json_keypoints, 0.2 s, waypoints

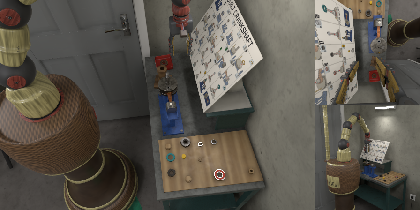R 669 23 341, 0 0 -100, -96 29 0, 61. Base. Camera 302 -709 1096, 17 55 -82, 92 -39 -7
{"arm": {"points": [669.3, 22.6, 461.1, 707.4, 11.5, 340.9, 630.2, 34.5, 341.3]}, "base": [0.0, 0.0, 0.000]}

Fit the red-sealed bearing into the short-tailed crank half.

{"arm": {"points": [665.6, -33.3, 469.4, 703.6, -45.5, 349.2, 626.4, -22.5, 349.5]}}
